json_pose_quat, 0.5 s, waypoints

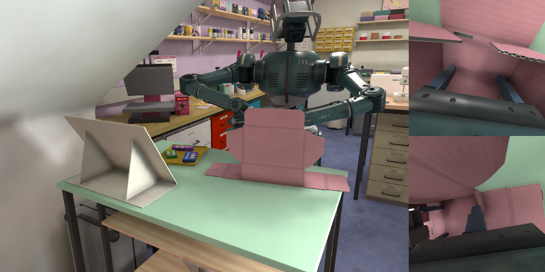R 471 -126 82, 38 20 -90, 6 -98 -19, 0. L 440 31 15, 0 -8 -100, 100 1 0, 92. Base. Camera 1531 104 484, -90 -34 -28, -34 94 -2
{"right": {"position": [0.471, -0.126, 0.082], "rotation": [0.099, -0.975, -0.013, -0.198], "gripper": 0.000}, "left": {"position": [0.440, 0.031, 0.015], "rotation": [0.029, 0.703, 0.710, -0.029], "gripper": 0.092}, "base": [0.000, 0.000, 0.000]}

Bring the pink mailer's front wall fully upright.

{"right": {"position": [0.471, -0.127, 0.073], "rotation": [0.098, -0.975, -0.009, -0.197]}, "left": {"position": [0.424, 0.036, 0.043], "rotation": [0.096, 0.697, 0.704, -0.101], "gripper": 0.042}}
